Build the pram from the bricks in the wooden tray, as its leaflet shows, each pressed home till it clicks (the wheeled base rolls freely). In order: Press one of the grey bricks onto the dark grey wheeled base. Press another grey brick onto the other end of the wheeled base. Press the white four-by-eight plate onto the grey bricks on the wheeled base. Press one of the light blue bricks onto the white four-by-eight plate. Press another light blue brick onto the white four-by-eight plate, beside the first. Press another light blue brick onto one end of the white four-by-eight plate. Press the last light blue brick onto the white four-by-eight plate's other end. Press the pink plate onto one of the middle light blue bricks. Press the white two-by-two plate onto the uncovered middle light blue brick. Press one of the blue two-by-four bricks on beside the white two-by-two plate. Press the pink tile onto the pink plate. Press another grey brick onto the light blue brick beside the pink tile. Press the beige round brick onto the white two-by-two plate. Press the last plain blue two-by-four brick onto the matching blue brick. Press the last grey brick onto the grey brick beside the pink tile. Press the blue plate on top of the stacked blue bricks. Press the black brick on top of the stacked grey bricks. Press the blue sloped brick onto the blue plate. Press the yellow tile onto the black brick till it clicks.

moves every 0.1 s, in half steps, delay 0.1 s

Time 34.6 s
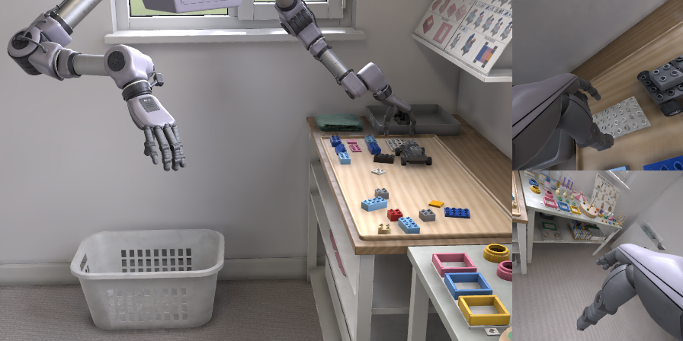C519 R448617610500600500566500425096t515488623i526605624m505606625r484606622l460602603e363569674 L624667818500600500401500485047t515496624i524411625m505456574r489460567l473462559e535573839

L501542498
L500536500
L498526499
L500512500
L499506502
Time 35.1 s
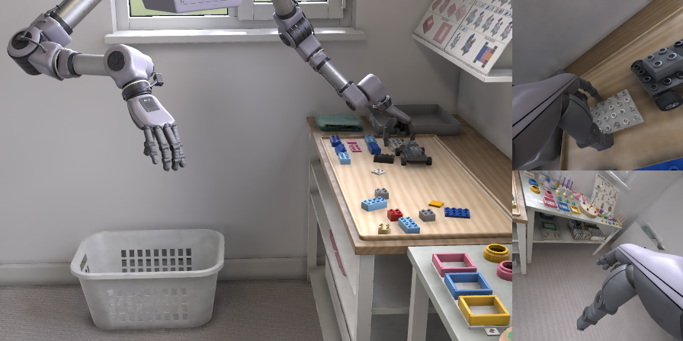C519 R448617610500600500566500425096t515488623i526605624m505606625r484606622l460602603e363569674 L624676817500600500401500484047t515496624i524412625m505456574r489460567l473462559e534581831

hold
Li500498500
Lt500498498i500500497
L497510501t500494493i500504493
L497512501t500491489i499508489
Lt500489488i500504493
L500504500t500497497i500501499
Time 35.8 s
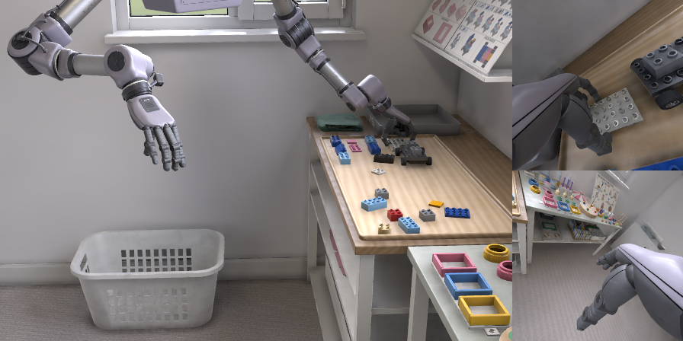C519 R448617610500600500566500425096t515488623i526605624m505606625r484606622l460602603e363569674 L623677817499600500401499484040t515492617i524417618m505456574r489460567l473462559e534582830

Lt501497505i500504503m500500499r500500498
Lt500498506m500500498r500500497l500500499
Lt501494499i500507496m500500497l500500498
Lr500500498
Lm500500498
